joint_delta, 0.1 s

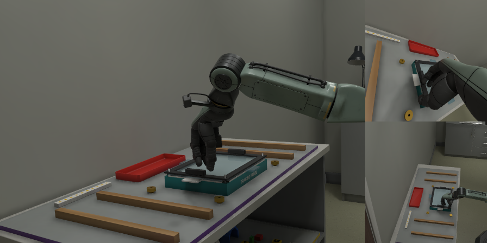R joints 4 15 94 -30 -87 53, 633 -143 107, 1 1 -100, 48 -88 0, 33, tips 19 30 149, 31 82 150, 9 83 150, -13 49 80. Torso joints 709. Base. Camera 453 878 370, 22 -96 -15, -97 -22 -6

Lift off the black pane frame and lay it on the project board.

R497560411453441636500t500500500i500500500m500500500r500500500 B500500500
